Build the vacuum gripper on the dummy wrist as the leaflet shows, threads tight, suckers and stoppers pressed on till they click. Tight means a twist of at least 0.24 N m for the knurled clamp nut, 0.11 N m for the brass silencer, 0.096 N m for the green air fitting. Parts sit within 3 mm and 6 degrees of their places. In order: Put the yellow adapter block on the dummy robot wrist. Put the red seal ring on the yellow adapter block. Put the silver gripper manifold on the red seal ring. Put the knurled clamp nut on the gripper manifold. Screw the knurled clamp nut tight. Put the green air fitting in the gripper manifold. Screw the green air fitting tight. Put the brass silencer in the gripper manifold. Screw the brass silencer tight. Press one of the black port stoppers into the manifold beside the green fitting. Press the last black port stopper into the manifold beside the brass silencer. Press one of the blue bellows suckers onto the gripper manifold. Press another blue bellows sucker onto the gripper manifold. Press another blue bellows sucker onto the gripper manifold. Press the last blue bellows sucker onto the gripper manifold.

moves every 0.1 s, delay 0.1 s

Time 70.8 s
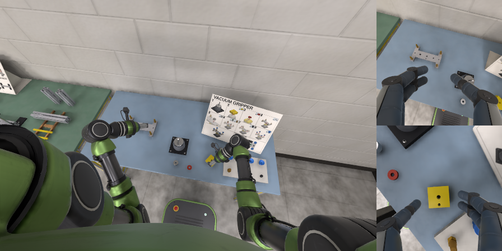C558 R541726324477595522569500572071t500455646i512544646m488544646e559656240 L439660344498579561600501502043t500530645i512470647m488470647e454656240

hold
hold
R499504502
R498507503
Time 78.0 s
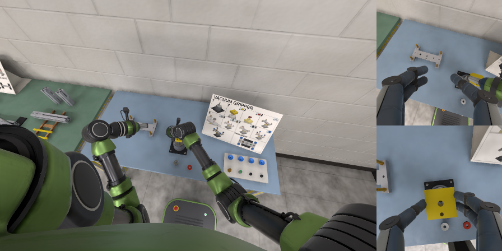C558 R487706352508595530598498480049t500469644i512535646m488536646e543652257 L440660344498579561600500502043t500530645i512470647m488470647e455656240

hold
hold
hold
R501501499
R501503498
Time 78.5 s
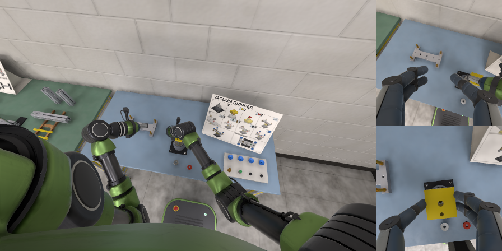C558 R487706353509595530598497480049t500469644i512535646m488536646e543651258 L440660344498579561600500502043t500530645i512470647m488470647e455656241

R501503498
R501504498
R501505498
R501507499
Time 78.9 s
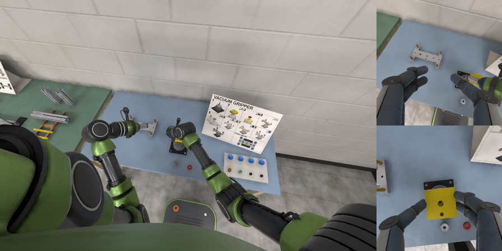C558 R487707352509595530598497480049t500469644i512535646m488536646e543651257 L440660344498579561600500502043t500530645i512470647m488470647e455656241

R501506499
hold
hold
hold
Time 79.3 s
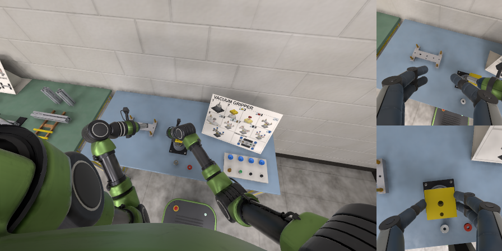C558 R487709352509595530598497480049t500469644i512535646m488536646e543651257 L440660344498579561600500502043t500530645i512470647m488470647e455656241

hold
R500502499499500501500
R501505499498500501500
R501507499
R501507499
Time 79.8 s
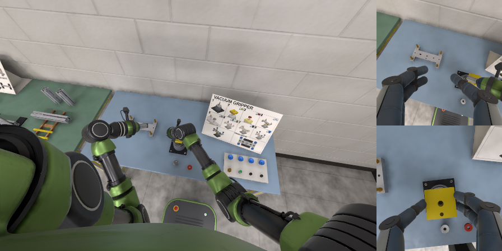C558 R487710352508595529598498480049t500469644i512535646m488536646e543651258 L440660344498579561600500502043t500530645i512470647m488470647e455656241

R501509499
R501509499
R501507499
hold
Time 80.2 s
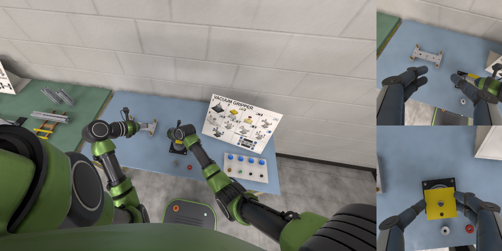C558 R487713353508596528598498480049t500469644i512535646m488536646e543651258 L440660344498579561600500502043t500530645i512470647m488470647e455656241

hold
hold
hold
R500505499
R500512499
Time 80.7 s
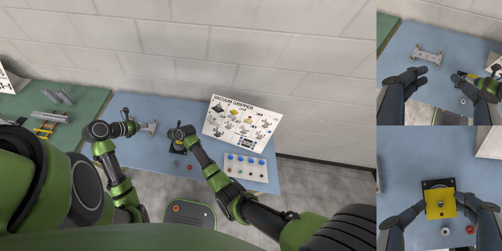C558 R487714353508596528598498480049t500469644i512535646m488536646e543651258 L440660344498579561600500502043t500530645i512470647m488470647e455656241

R500516499
R501516498
R501513499
R501509499
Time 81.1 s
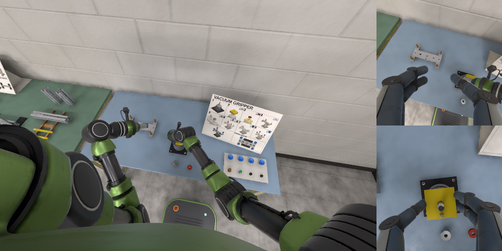C558 R487719352508596528598498480049t500469644i512535646m488536646e542651259 L440660344498579561600500502043t500530645i512470647m488470647e455656241

R501505499
hold
hold
hold
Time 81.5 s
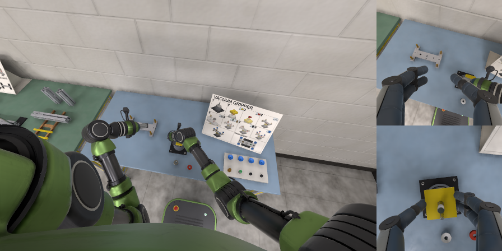C558 R487721353508595529598498480049t500469644i512535646m488536646e542651260 L439660345498579561600500502043t500530645i512470647m488470647e455656241

Rt500523493i500475493m500484497
Rt500518498i500481497m500489500
Rt500499504i500497502m500505504
Rt500475505i500525504m500524504
Rt500461501i500535501m500531501
Rt500464498i500531499m500532497
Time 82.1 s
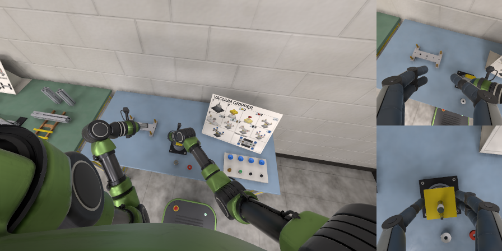C558 R487721353508596528598498480060t500464648i512539649m488542650e542651260 L440660345498579561600500502043t500530645i512470647m488470647e455656241

Ri500517496
Rt500489497i500509497
hold
R501497498
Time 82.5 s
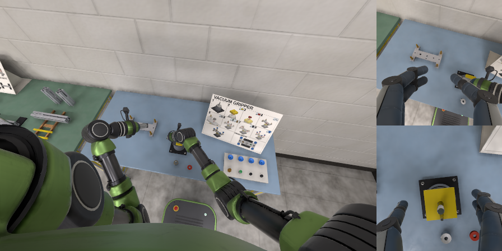C558 R487721352508596528598498480126t500427646i512572647m488573647e542651259 L440660344498579561600500502043t500530645i512470647m488470647e455656241

R501488498
R502478495500499500500t500504500i500495500m500496500
R505474483499498501500t500512500i500488500m500488500
R510477468497496502500i500488500
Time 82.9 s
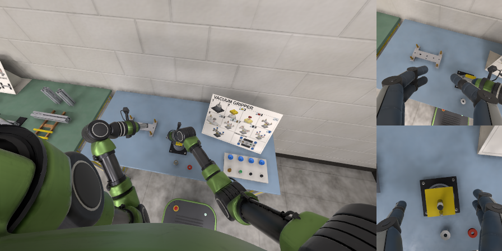C558 R487717352508596528598498480126t500427646i512571647m488571647e543651259 L440660344498579561600500502043t500530645i512470647m488470647e455656241

R515488452495495502500t500511499i500489499m500490499
R520498442494494502500t500511500i500489500m500490500
R525510440492494503500t500511500i500488500m500489500
R528520442490494503500t500512500i500487500m500488500
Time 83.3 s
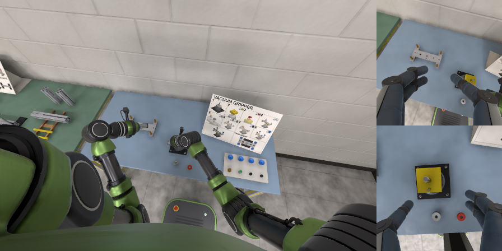C558 R492713338504597524599499486097t500442646i512556646m488557647e549654248 L440660344498579561600500502043t500530645i512470647m488470647e455656241

R531528447487495502500t500511500i500488497m500489500
R531533453485495501500t500511495i500488492m500489495
R528533462485496500500t500512490i500487486m500488490
R522531472486497499500t500513485i500488487m500487485
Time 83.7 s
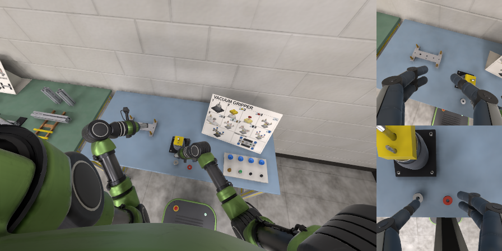C558 R501722321501599511600500491068t500456644i512540642m488543645e555657237 L439660345498579561600500502043t500530645i512470647m488470647e455656241

R514528482t500512488i500491491m500489488
R507522490494499499500t500504493i500497496m500497493
R503515495t500503497i500498499m500497497
Rt500500499i500498500m500501500
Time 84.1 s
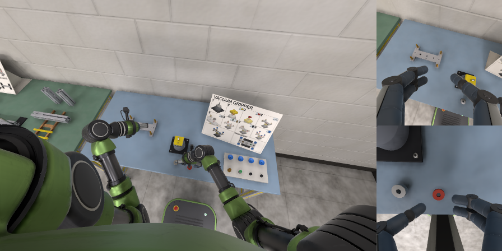C558 R505731315501600500600499493045t500468630i512529631m488531631e556657236 L439660345498579561600500502043t500530645i512470647m488470647e455656241

Rt500507497i500493498m500495498
Rt500503498i500498499m500498499
Rt500508497i500495498m500493498
Rt500498501i500503501m500500501
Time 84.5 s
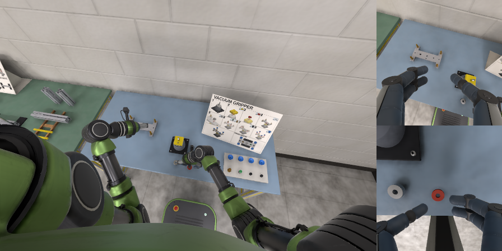C558 R505732315502600500600498494038t500472628i512525629m488528630e556657237 L439660345498579561600500502043t500530645i512470647m488470647e455656241

R500504499
R500513499500499500500t500496502
R500521499
R500524499
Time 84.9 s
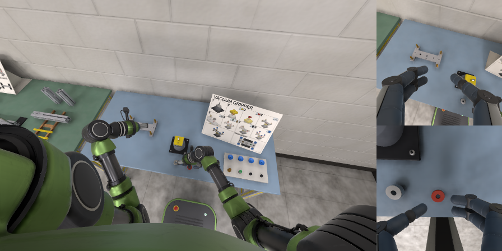C558 R505734315502600500600498494040t500471629i512527630m488528631e556657237 L439660345498579561600500502043t500530645i512470647m488470647e455656241

R500522499
R500517499
R501513498
R501510499
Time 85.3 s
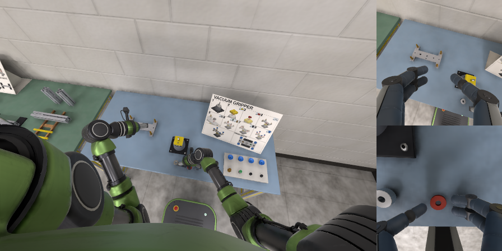C558 R505741315502600499600498495041t500470629i512528630m488528631e555656239 L439660345498579561600500502043t500530645i512470647m488470647e455656241

R501507499
hold
hold
R501504499500500499500t500499502
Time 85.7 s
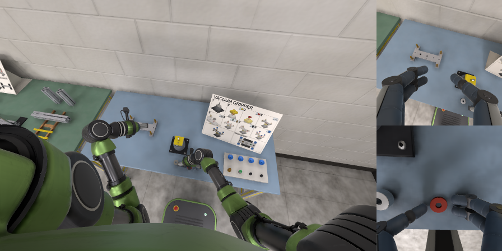C558 R505743315501600500600499495040t500471628i512528630m488528631e555656241 L440660345498579561600500502043t500530645i512470647m488470647e455656241

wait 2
R502501499t500498503
R502500499t500502502i500496500m500496500
R502500499t500504501i500495500m500495500
Rm500495500
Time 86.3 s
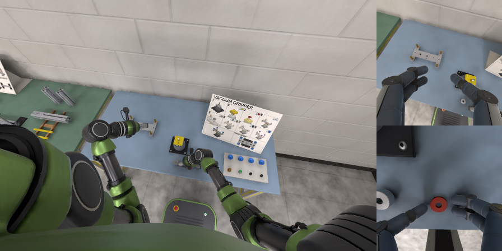C558 R505742315501600500600499495038t500472629i512526630m488527631e555656240 L440660345498579561600500502043t500530645i512470647m488470647e455656241

Rt500505500i500495500m500495500
Rt500505500i500495500m500495500
R501500498i500495500m500495500
Rt500504501i500495500m500495500
